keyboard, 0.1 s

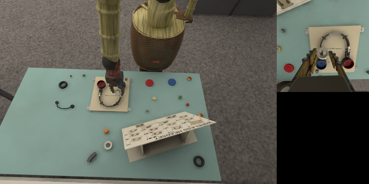R -114 794 426, 0 100 0, -100 0 2, 46. Base. Camera 887, 2 88 47, 100 -2 0

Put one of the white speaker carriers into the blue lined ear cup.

> d4 f2 w20 x9
